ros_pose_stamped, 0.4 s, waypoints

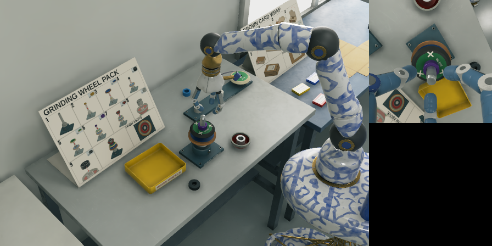R 518 10 1070, 0 0 -100, -6 100 0, 40, tips 0 -28 146, 24 14 146, -24 14 146. Base. Camera 155 1184 2140, 26 -68 -68, -93 -36 0
pose: {position: {x: 0.5180, y: 0.0096, z: 1.0701}, orientation: {x: 0.029, y: -1.000, z: 0.002, w: 0.002}}
gripper: {position: 0.0397}
thumb: {thumb_x: 0.0000, thumb_y: -0.0284, thumb_z: 0.1461}
index: {index_x: 0.0237, index_y: 0.0138, index_z: 0.1456}
middle: {middle_x: -0.0239, middle_y: 0.0139, middle_z: 0.1457}
base: {forward: 0.0000, left: 0.0000, turn_left: 0.000}

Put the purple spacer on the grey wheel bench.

pose: {position: {x: 0.5361, y: 0.0236, z: 1.0397}, orientation: {x: 0.030, y: -1.000, z: 0.000, w: -0.002}}
gripper: {position: 0.0444}
thumb: {thumb_x: 0.0000, thumb_y: -0.0303, thumb_z: 0.1469}
index: {index_x: 0.0259, index_y: 0.0154, index_z: 0.1467}
middle: {middle_x: -0.0259, middle_y: 0.0155, middle_z: 0.1467}
base: {forward: 0.0001, left: 0.0000, turn_left: 0.000}
